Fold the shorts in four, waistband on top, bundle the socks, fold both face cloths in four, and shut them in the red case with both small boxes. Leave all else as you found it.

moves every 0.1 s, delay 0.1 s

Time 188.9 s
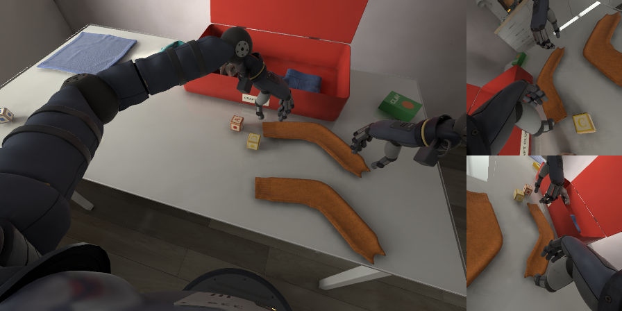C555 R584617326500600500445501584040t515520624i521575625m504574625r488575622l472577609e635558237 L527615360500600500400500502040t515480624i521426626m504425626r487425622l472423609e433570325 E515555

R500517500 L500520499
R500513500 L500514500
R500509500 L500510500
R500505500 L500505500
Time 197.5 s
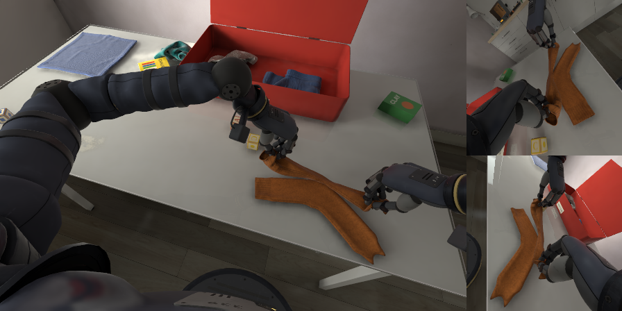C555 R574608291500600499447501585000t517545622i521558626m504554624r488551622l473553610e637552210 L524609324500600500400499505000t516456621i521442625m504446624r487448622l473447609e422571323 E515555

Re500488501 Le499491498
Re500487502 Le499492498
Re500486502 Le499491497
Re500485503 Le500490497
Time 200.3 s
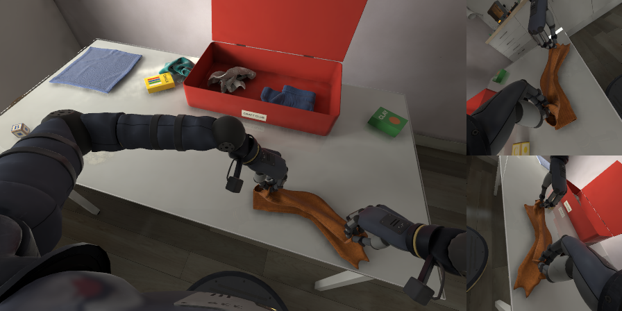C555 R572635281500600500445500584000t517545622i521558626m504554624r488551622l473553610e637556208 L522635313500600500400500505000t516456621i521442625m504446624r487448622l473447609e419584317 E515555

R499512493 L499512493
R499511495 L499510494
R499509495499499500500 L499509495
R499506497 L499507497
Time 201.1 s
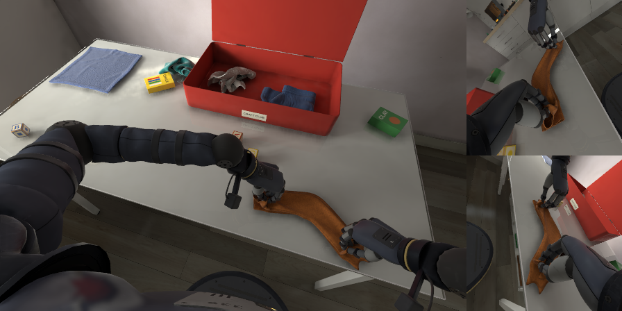C555 R571642276500600499444501583000t517545622i521558626m504554624r488551622l473553610e637558208 L522642309500600500400500505000t516456621i521442625m504446624r487448622l473447609e418588314 E515555

hold
L499500500m501502499
R501500499501500500500t500505497i500494497m500502499r499506501l499506500 Lt500495498i500506498m501497501r500495501l499495501
Rt499488502i500506500m500512501r500512500l497514501 L498500500t499512502i500493500m500487502r500485501l499488501
R501499498t498476503i500515500m500515501r500523501l498519500 L498499500t499523503i500485500m500482502r500480500l500483500
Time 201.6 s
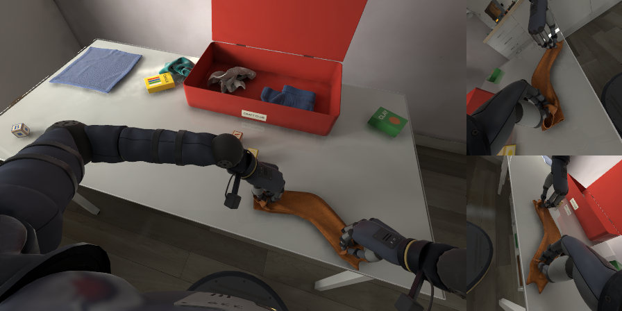C555 R571642276500600500444500583000t517545622i521559625m504555624r487552622l473554610e637558207 L522642309500600500400500505000t517456621i521442625m504446624r487447622l473446610e418588314 E515555

R501498498t499474502i500517500m500516501r500517499l500515500 L497499500t499525503i500483500m500485501r500487499l500484499
R502499497t499484501i500510500r500510499l501509499 L496499500t499516501i500489500m500491500r500490499l500489499
R502499497t500494500r500503499l502505499 L496499500t499506500i500496500l500493499
R502499497t500499500 L497499500t500501500
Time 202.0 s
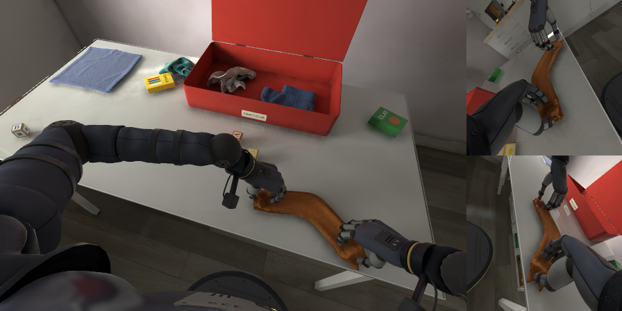C555 R572642275500600500444500583038t515520624i521574625m504573625r487573622l471574610e637557206 L520642309500600500400500505038t515480624i521426625m504427626r487428622l472426609e417587314 E515555

R502499498 L497500500
R502500498 L497500501
hold
R500500499 L499499500
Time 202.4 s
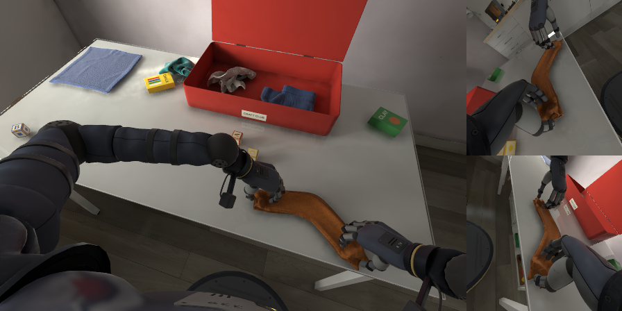C555 R572642274500600500444500583040t515519624i521574625m504574625r487574621l473577609e637556205 L519642310500600500400500505040t515481624i521425625m504426625r487425622l472423609e416587313 E515555

hold
hold
hold
R501497499t500497500i500503500m500503500r500503500l500503500 L499497500t500502500i500498500m500498500r500498500l500498500
R501495499501499500500 L498493499
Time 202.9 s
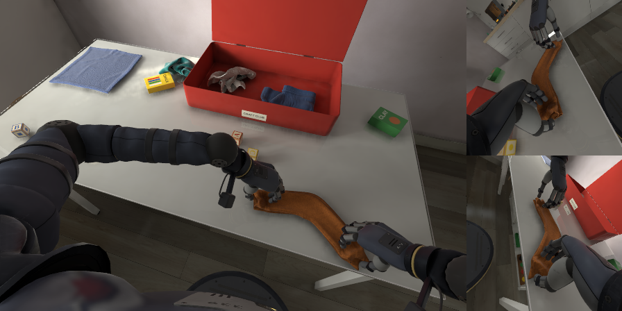C555 R572642274500600500444500583040t515519624i521574625m504574625r487574621l473577609e637556204 L519642309500600500400500505040t515481624i521425625m504426625r487425622l472423609e415587313 E515555

R501492498r500503500 L497488499
R502490497500499500500m500501500 L496484499500500501500
R502489496500498500500 L494481500
R502490497500498500500 L492479502
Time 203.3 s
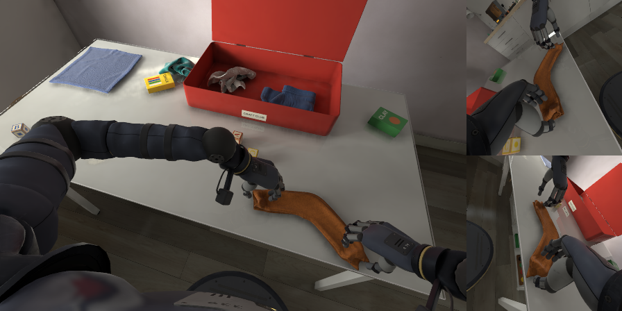C555 R573638273500600501442499582046t515516624i521577625m504577625r487578621l473579609e636554202 L517636309500600500400500505044t515483624i521424625m504424625r487423621l472421609e414585314 E515555

R501493498 L490477504499497500500
R501495499 L488476506499494500500
R501496499 L486476508500493500500e485485499
R500496499 L484476510500493500500e483483498
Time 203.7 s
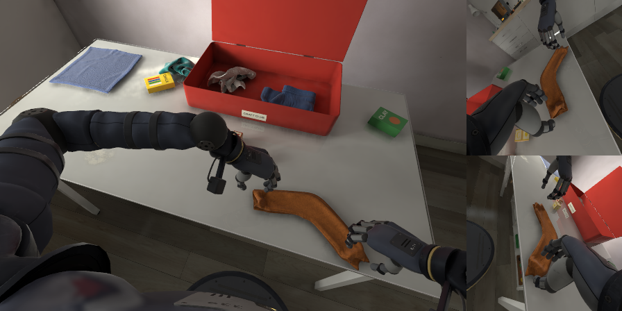C555 R574636272500600501441499581046t515516624i521577625m504577625r487578621l473579609e636552199 L514628311500600500400500501044t515483624i521424625m504424625r487423621l472421609e410580314 E515555

R500497499 L482477511500493500500e482483496
R500498500 L480479513500493500500
R500498500 L478481515500493500500
L477482517500492500500
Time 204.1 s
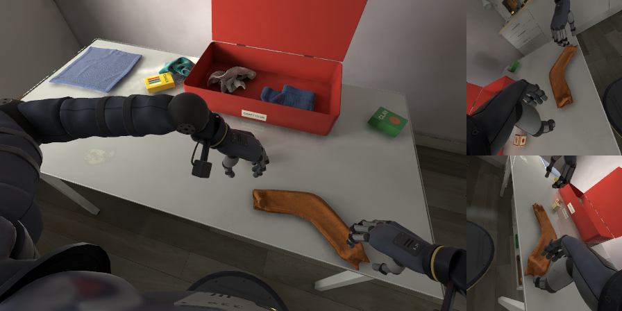C555 R574634272500600501441499581046t515516624i521577625m504577625r487578621l473579609e635551198 L505617316500600500401500489044t515483624i521423625m504424625r487423621l472421609e402573312 E515555

L477484517500493501500
R500499500 L479487516500494501500
L482491514500496500500
L485493512500496500500
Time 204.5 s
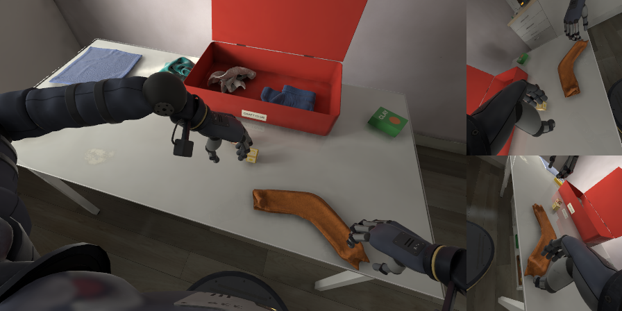C555 R574634272500600501441499581046t515516624i521577625m504577625r487578621l473579609e636551198 L497611322499600500402499480044t515483624i521423625m504424625r487423621l472421609e394567308 E515555

L489495510500497500500
L492497508500498500500
hold
L498499501
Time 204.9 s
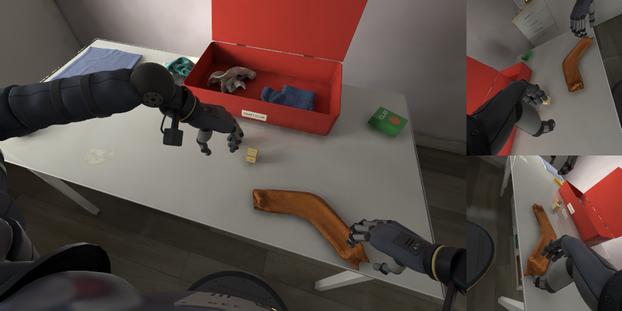C555 R574633272500600501441499581046t515516624i521577625m504577625r487578621l473579609e636551198 L492609327500600500403500476044t515483624i521423625m504424625r487423621l472421609e390565305 E515555

hold
L500500500
hold
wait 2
L500501500
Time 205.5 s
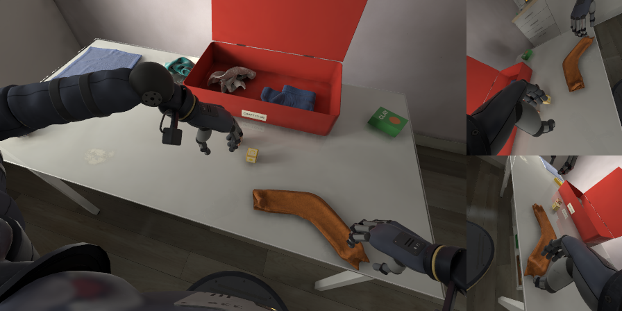C555 R574633272500600501441499581046t515516624i521577625m504577625r487578621l473579609e635551198 L491609327500600500403500476044t515483624i521423625m504424625r487423621l472421609e390565305 E515555

hold
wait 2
R500501500t500497500i500503500m500503500r500503500l500504500
R500503500
R499505501
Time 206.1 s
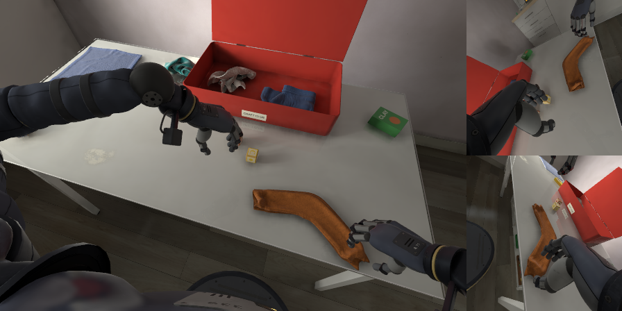C555 R574634272500600501441499581047t515516624i521578625m504578625r487578621l473580609e635551198 L491609327500600500403500476044t515483624i521423625m504424625r487423621l472421609e390565305 E515555

R499507502501500501500
R499508502
R499509502501500501500
R498510503501500501500
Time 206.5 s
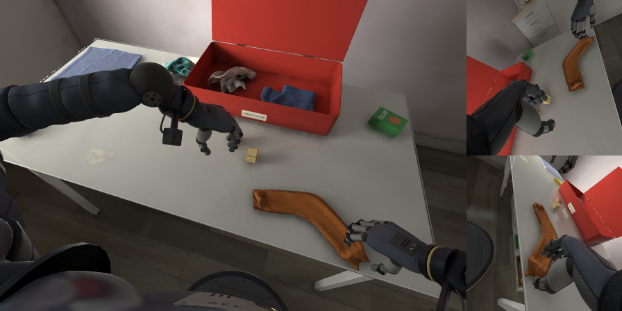C555 R574636273499600502441498581052t515513624i521580625m504580625r487581621l473583609e636552200 L491609327500600500403500476044t515483624i521423625m504424625r487423621l472421609e390565305 E515555

R498510503501501501500
R498509502501501501500
R499507501501500501500
R499506501
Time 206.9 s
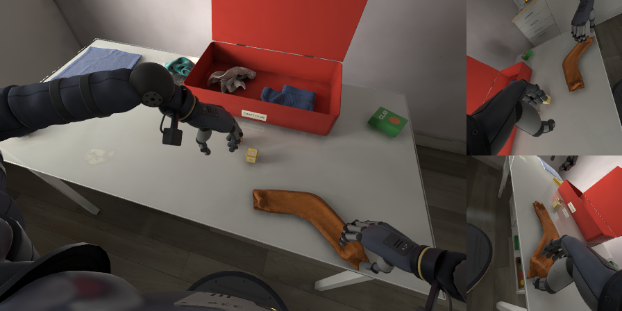C555 R573640274498600503442496581052t515513624i521580625m504580625r487581621l473583609e636554202 L491609327500600500403500476044t515483624i521423625m504424625r487423621l472421609e390565305 E515555

R499504501
hold
hold
hold
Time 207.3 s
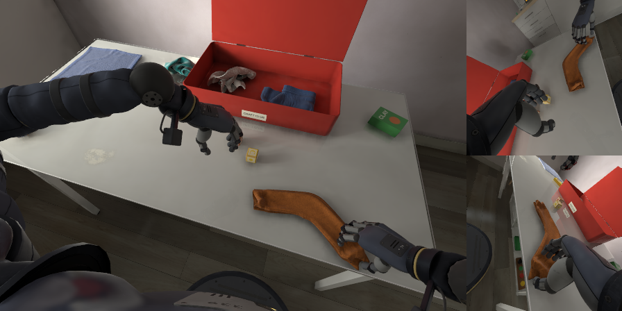C555 R572642274497600504442495581052t515513624i521580625m504580625r487581621l473583609e636555203 L491609327500600500403500476044t515483624i521423625m504424625r487423621l472421609e390565305 E515555

R501500500
R501501500
R500502500
R499503500
R500503500
R500503500
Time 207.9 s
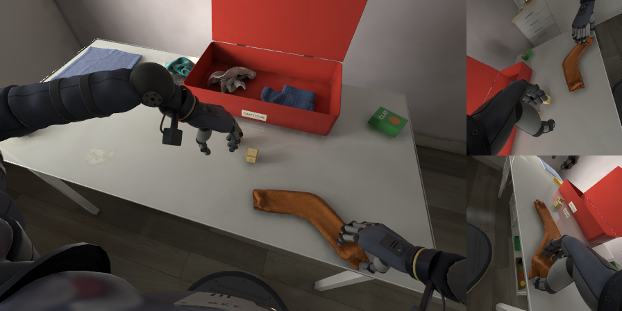C555 R573643274497600504442495581052t515513624i521580625m504580625r487581621l473583609e636556204 L491609327500600500403500476044t515483624i521423625m504424625r487423621l472421609e390565305 E515555

R500503500
hold
R500502500
R499502500
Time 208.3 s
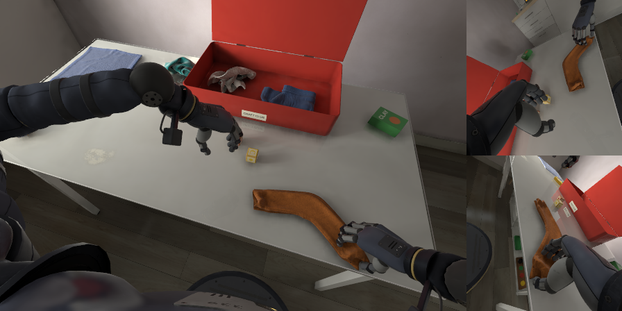C555 R573644274497600504442495581052t515513624i521580625m504580625r487581621l473583609e637556204 L491609327500600500403500476044t515483624i521423625m504424625r487423621l472421609e390565305 E515555

R499502500
hold
Rt500504500i500499500r500494500l500494500
R500501501t501510499i500496500m500498500
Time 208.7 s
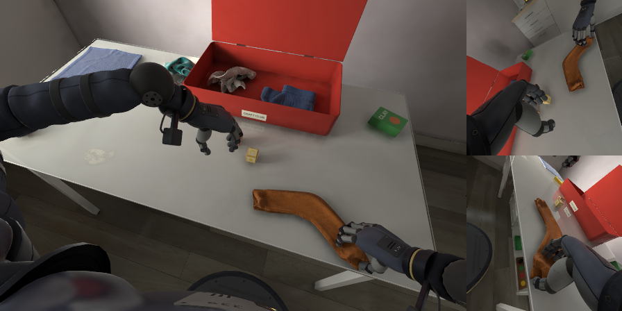C555 R572645274497600504442495581051t515513624i521580625m504580625r487581621l473583609e637557205 L491609327500600500403500476044t515483624i521423625m504424625r487423621l472421609e390565305 E515555

R499501502t500502500i500499500m500500501
Rt500507500i500496500m500498500r500497500l499497500
R499500501t500501501m500497500
R499501501i500495500m500495500l500498500
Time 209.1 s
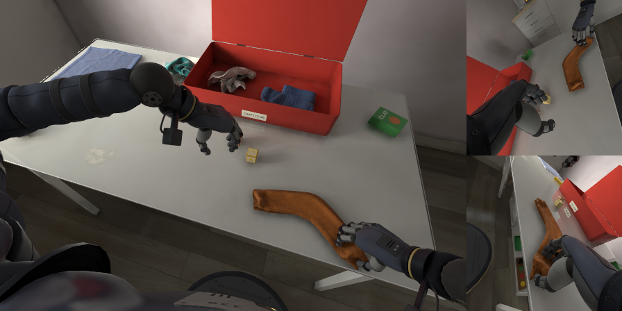C555 R572645275497600504442495581044t515519624i521577625m504578625r487575621l473577609e637557205 L491609327500600500403500476044t515483624i521423625m504424625r487423621l472421609e390565305 E515555

R499501501t500502500i500495500r500497500l500496500
R500501501i500495500m500496500l500497500
R499501502t500505500i500495500m500495500r500495500l500495500
Ri500496500
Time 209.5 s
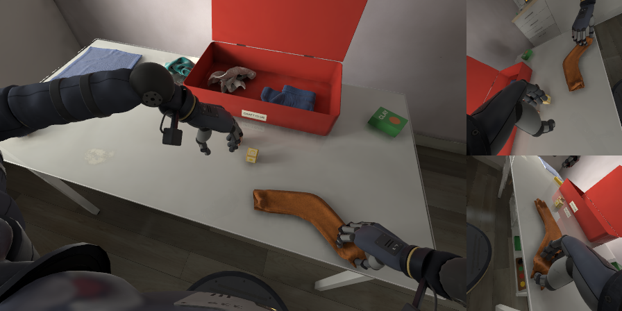C555 R572645275497600504442495581036t515522624i521572625m504574625r487572621l472574609e637558206 L491609327500600500403500476044t515483624i521423625m504424625r487423621l472421609e390565305 E515555

R499502501t500504500i500495500m500496500r500495500l500495500
R500502501t500504500i500496500m500496500
R500502501t500505500i500495500m500496501r500495500l500495500
R500502501t500505500i500495500m500496501
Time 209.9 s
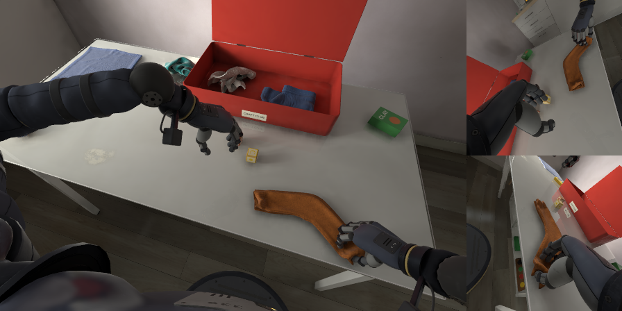C555 R571645276497600504442495581027t515526625i521567625m504568625r487567621l472568609e637558207 L491609327500600500403500476044t515483624i521423625m504424625r487423621l472421609e390565305 E515555

R500502501t500505500i500495500m500496500r500495500l500495500
R500502501t500504500i500496500m500495500
R500503501t500505500i500495500m500495500r500495500l500496500
R500502500l500497500
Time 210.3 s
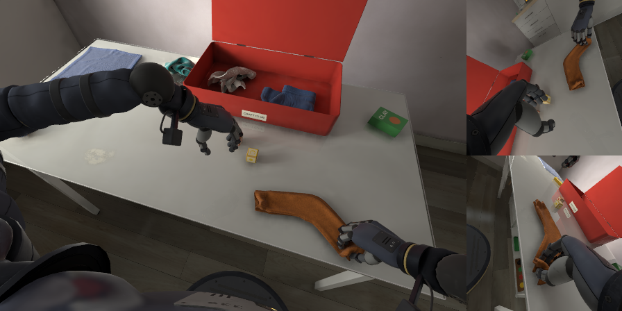C555 R571645277497600504442495581014t515532625i521561626m504562625r487561621l472562609e637558207 L491609327500600500403500476044t515483624i521423625m504424625r487423621l472421609e390565305 E515555

R500502500t500505500i500494500m500496501r500495500l500495500
R500503501t499505500i500494500m500496501r500495500l500495500
Rt499506500i500494500m500495500r500495500l500495500
Rt500507499i500493499m500495500r500495500l500495500
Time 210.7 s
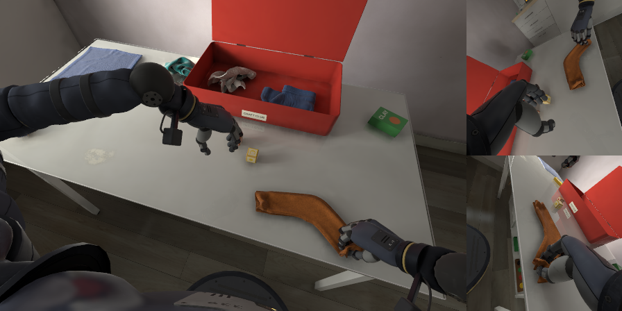C555 R570645277497600504442495581004t515537625i521556626m504556625r487555622l472557609e637559208 L491609327500600500403500476044t515483624i521423625m504424625r487423621l472421609e390565305 E515555

R501503499t500509499i500493498m500495500r500495500l500495500
Rt500505499i500497499m500495500r500495500l500495500
R501503499t500507498i499496499m500499499
Rt501517494i499490497m500497498
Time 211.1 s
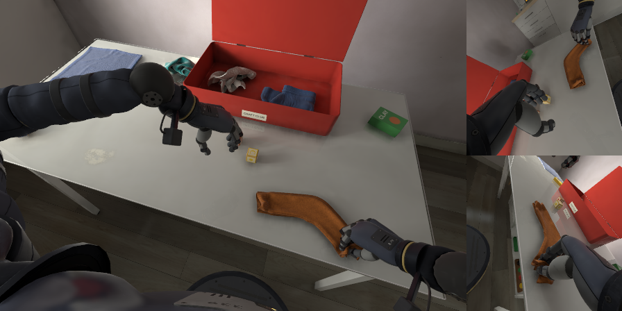C555 R570645278497600504442495581001t515537626i522553626m504552626r487549622l472551609e637559208 L491609327500600500403500476044t515483624i521423625m504424625r487423621l472421609e390565305 E515555

Rt502525491i498486495m500495497
Rt503529488i498484493m500493497
hold
hold
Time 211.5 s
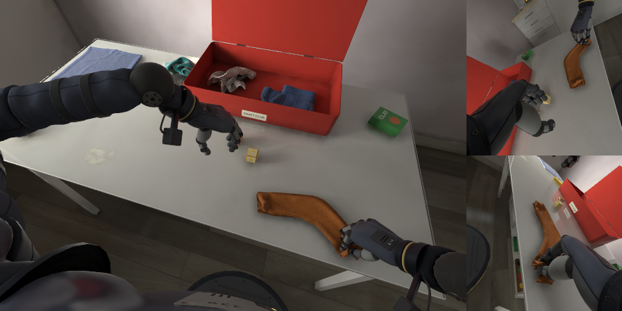C555 R570645277497600504442495581000t514538626i521553626m504552625r487547622l472549609e637559208 L491609327500600500403500476044t515483624i521423625m504424625r487423621l472421609e390565305 E515555

R500500500500500500500
hold
R501499500
R500496500499501500500
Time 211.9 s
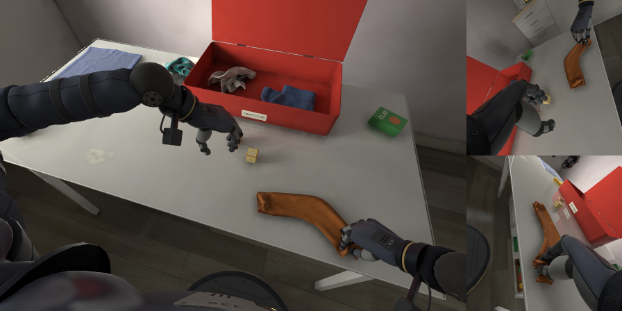C555 R570645277497600504442495581000t514539625i520554626m503553626r487547622l472549609e637559208 L491609327500600500403500476044t515483624i521423625m504424625r487423621l472421609e390565305 E515555

R500493501499501499500
R499491502499500499500
R499489503498500499500
R498488504498500498500
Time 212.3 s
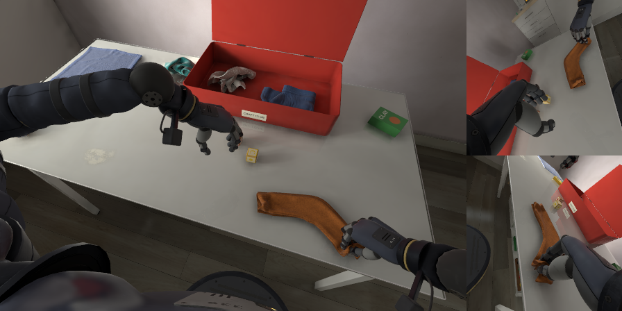C555 R570642278498600503442496581000t514539625i520554626m503552625r487547622l472549609e637558208 L491609327500600500403500476044t515483624i521423625m504424625r487423621l472421609e390565305 E515555

R496488505497500498500
R495489507496500498500
R495490508495500497500
R495491508495500496500
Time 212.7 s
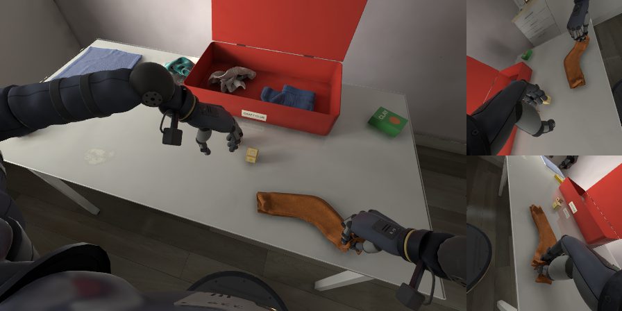C555 R569637280501600498442502582000t514539625i520554626m503552625r487547622l472549609e637558210 L491609327500600500403500476044t515483624i521423625m504424625r487423621l472421609e390565305 E515555

R495492508496500497500
R495493508496500497500
R495495508495500497500
R495496507496500497500
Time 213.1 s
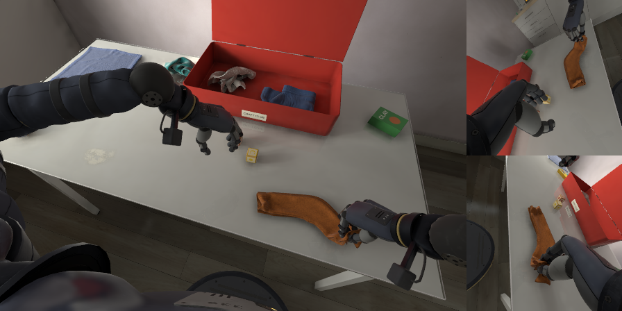C555 R567634283505600492442510581000t514539625i520554626m503552625r487547622l472549609e637561217 L491609327500600500403500476044t515483624i521423625m504424625r487423621l472421609e390565305 E515555

R496496507497500497500
R497498505497500497500
R497499504497500498500
R498499503
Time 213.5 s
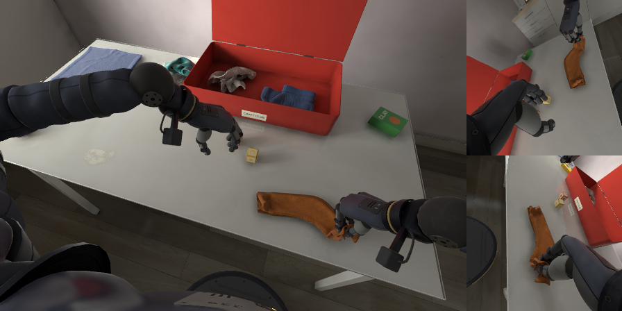C555 R566632285510599486443517580000t514539625i520554626m503552625r487547622l472549609e637562225 L491609327500600500403500476044t515483624i521423625m504424625r487423621l472421609e390565305 E515555

R499499502499500499500
hold
hold
hold
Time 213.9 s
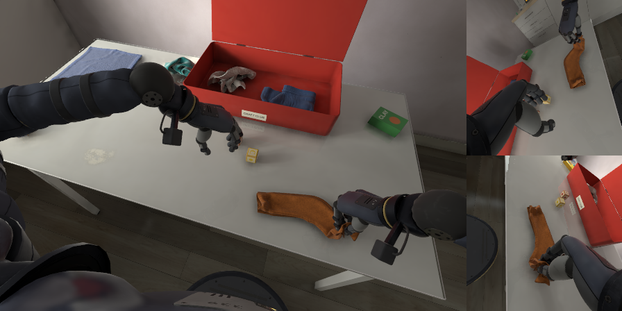C555 R565632286511598484443519580000t514539625i520554626m503552625r487547622l472549609e636563227 L491609327500600500403500476044t515483624i521423625m504424625r487423621l472421609e390565305 E515555

R499500501499500500500
R498500502
R498500504499500499500
R498501505498500498500
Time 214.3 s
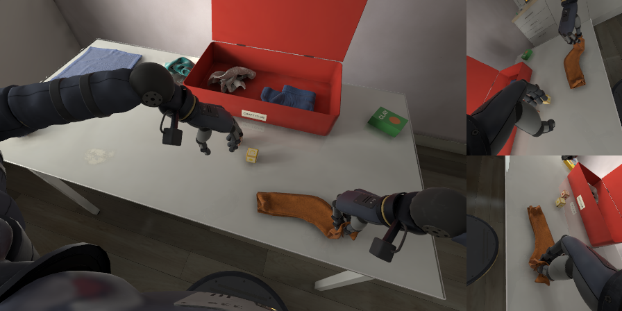C555 R564632287511598483443520580000t514539625i520554626m503552625r487547622l472549609e636563228 L491609327500600500403500476044t515483624i521423625m504424625r487423621l472421609e390565305 E515555

R497501506497500498500
R496500507497500498500
R495500508496500497500
R494502509496500497500
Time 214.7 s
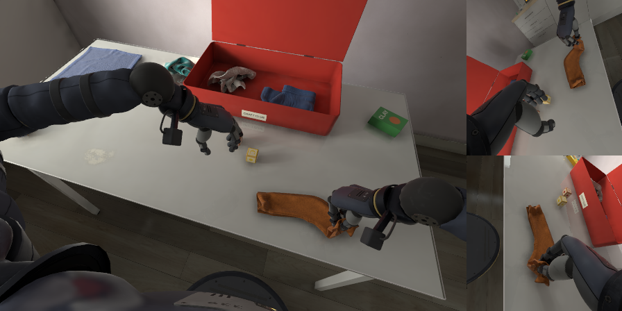C555 R563632289514597480444524579000t514539625i520554626m503552625r487547622l472549609e635565234 L491609327500600500403500476044t515483624i521423625m504424625r487423621l472421609e390565305 E515555

R494502509496500497500
R495502508495500497500
R495502507495500497500
R495502507496500497500
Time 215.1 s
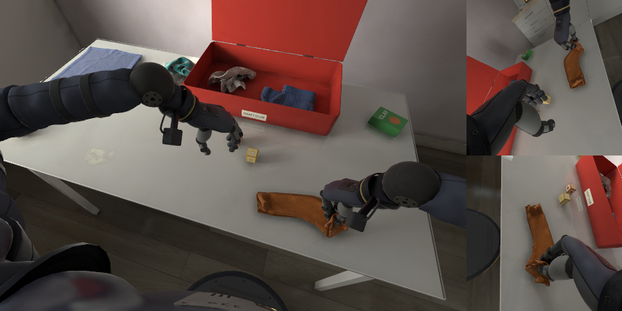C555 R561633292518595473445532577000t514539625i520554626m503552625r487547622l472549609e632567243 L491609327500600500403500476044t515483624i521423625m504424625r487423621l472421609e390565305 E515555

R496503506496500497500
R496503506496500497500
R496505506496500497500
R496506506496500496500
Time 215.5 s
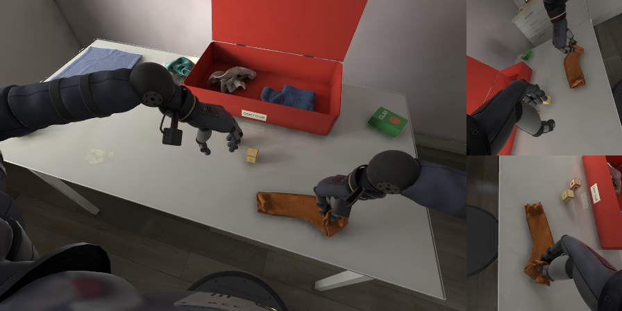C555 R559634295523592467447540575000t514539625i520554626m503552625r487547622l472549609e629568250 L491609327500600500403500476044t515483624i521423625m504424625r487423621l472421609e390565305 E515555

R496507505495500496500e491501518
R496508505495500497500e491500517
R497508504496500497500
R498507504497500498500
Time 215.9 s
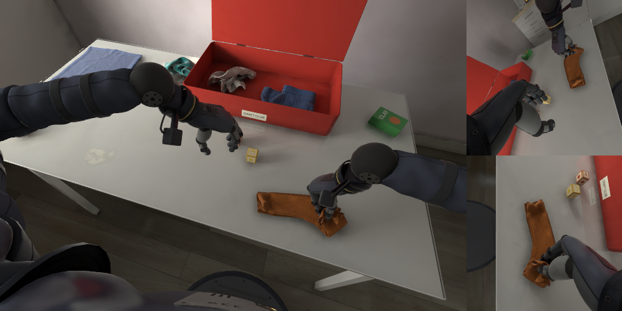C555 R558637297527588461449548572000t514539625i520554626m503552625r487547622l472549609e626569257 L491609327500600500403500476044t515483624i521423625m504424625r487423621l472421609e390565305 E515555

R498506503497500498500
R498505502
R499504501498500499500
R499503501
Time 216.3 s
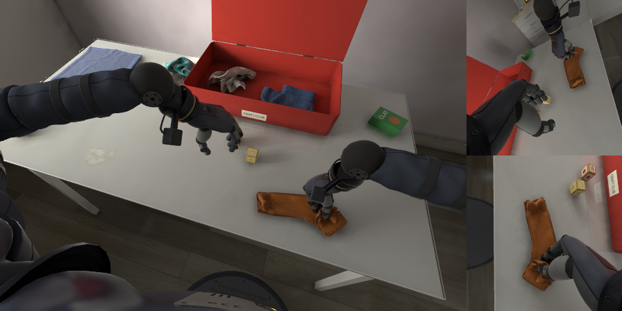C555 R557640298529586457451552570000t514539625i520553626m503552625r487547622l472549609e623570261 L491609327500600500403500476044t515483624i521423625m504424625r487423621l472421609e390565305 E515555

hold
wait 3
R500500500500500499500t503523491i500487495m501496498r500502500l499502500
R500500501t502508496i501498498m501504499r500508500l498508501
R499500502t501492499i500512501m500513500r500520502l499517501
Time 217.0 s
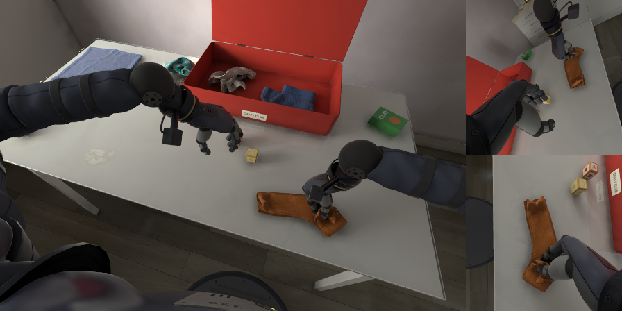C555 R557640298530585456451553569000t514539625i521553626m504552625r487547622l472550609e622571262 L491609327500600500403500476044t515483624i521423625m504424625r487423621l472421609e390565305 E515555

R498499502t500487499i499513499m500514500r500514500l500515500
R498499502t500485500i499513499m500511501r501508499l501509499
R498499502t500492500i500506499m500505500r500505499l501506499
R499500502t500498500i500502500m500501500
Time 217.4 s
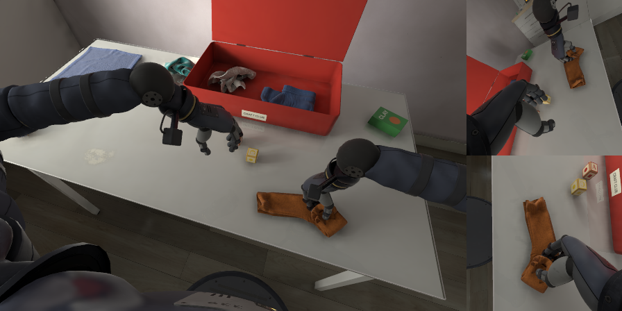C555 R557640299530585456451553569023t515528624i521566626m504566625r487564622l472566609e621571263 L491609327500600500403500476044t515483624i521423625m504424625r487423621l472421609e390565305 E515555

R499500502500499499500i500499500r500503500
hold
hold
hold
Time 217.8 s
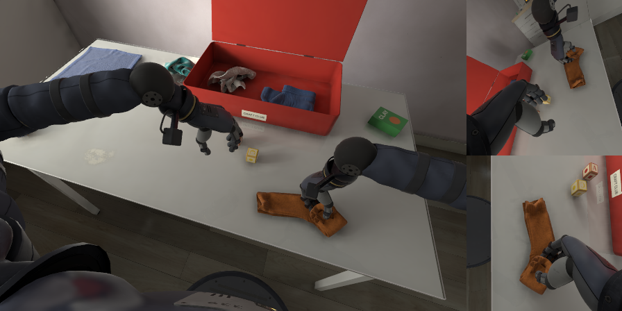C555 R556640300531584457451554569026t515526624i521568625m504568625r488568621l472570609e621571264 L491609327500600500403500476044t515483624i521423625m504424625r487423621l472421609e390565305 E515555

R500498500501500501500t500498500i500502500m500502500r500502500l500502500
R500497501502501502500
R499496502503501502500
R498495502503500502500
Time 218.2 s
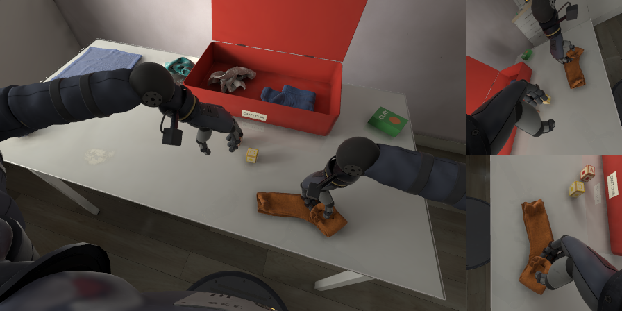C555 R556640300530586458451551570029t515525624i521569625m504569625r488569621l472571609e621570263 L491609327500600500403500476044t515483624i521423625m504424625r487423621l472421609e390565305 E515555

R498493502504500503500
R499491502505500504500
R499490501506500504500
R500489501506500504500t500496500i500504500m500504500r500504500l500504500
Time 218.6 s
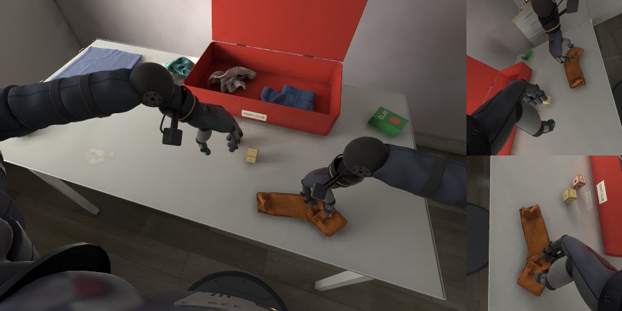C555 R555637301526589463449546573030t515524624i521569625m504569625r488570621l472572609e623570261 L491609327500600500403500476044t515483624i521423625m504424625r487423621l472421609e390565305 E515555

R500489500506500505500t500490500i500510500m500510500r500510500l500509500
R501488498507501505500
R502487496507501505500r500506500l500506500
R504486495507500505500
